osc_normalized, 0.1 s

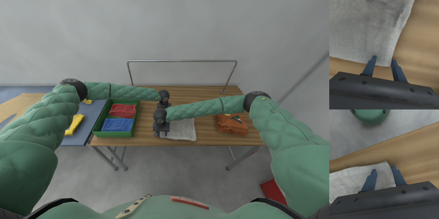R 566 17 24, 0 -4 -100, 9 99 -4, 42. L 752 -1 23, -1 -4 -100, 9 99 -4, 42. Base. Head 0 46. Camera 147 0 730, 69 0 -73, 0 -100 0

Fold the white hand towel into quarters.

[0.000, 0.000, -0.012, 0.000, 0.000, 0.000, 0.24, 0.000, 0.000, -0.012, 0.000, 0.000, 0.000, 0.23, 0.000, 0.000, 0.000, 0.000, 0.000]
